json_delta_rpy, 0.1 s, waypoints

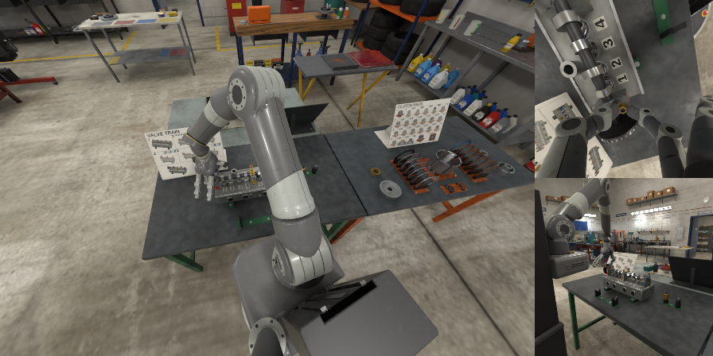R 597 139 203, 0 0 -100, -77 64 0, 10, tips 0 -19 176, 30 122 160, 0 14 178, -30 124 157. Base. Head -26 55. Camera 5 124 959, 52 -25 -82, -44 -90 0

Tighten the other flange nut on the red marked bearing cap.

{"arm": {"position": {"x": 1.1, "y": 0.1, "z": 0.0}, "rotation": {"roll": 2.1, "pitch": 2.3, "yaw": -40.8}, "grip": 0.00, "thumb": {"thumb_x": 0.0, "thumb_y": 9.0, "thumb_z": -3.0}, "index": {"index_x": 0.0, "index_y": -9.7, "index_z": 7.5}, "middle": {"middle_x": 0.0, "middle_y": -12.2, "middle_z": -5.1}, "ring": {"ring_x": 0.0, "ring_y": -9.7, "ring_z": 7.6}}, "head": {"pan": 1.0, "tilt": 0.4}}
